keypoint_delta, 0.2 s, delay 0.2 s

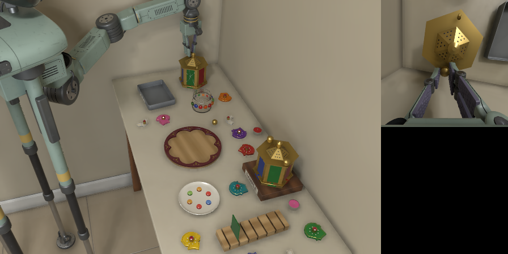R 14 860 1524, 0 100 0, -87 1 -49, 19. Base. Camera 1775, 1 66 75, 100 -2 0

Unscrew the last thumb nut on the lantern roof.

R500500501468500508531500489 B500500500
